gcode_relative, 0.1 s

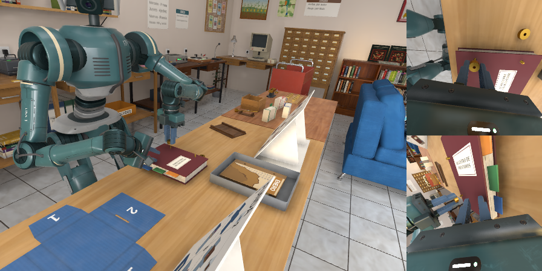R 372 -58 58, 1 83 -56, 0 -56 -83, 19. L 351 60 73, -1 0 -100, 98 -18 -1, 23. Base. Camera 896 -668 493, -44 81 -40, 86 50 8

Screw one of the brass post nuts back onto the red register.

T1 G91 G1 X0.0 Y0.0 Z0.0 A0.0 B0.0 C0.0 S20.1
T2 G91 G1 X0.2 Y1.0 Z-2.0 A0.0 B0.0 C0.0 S15.0
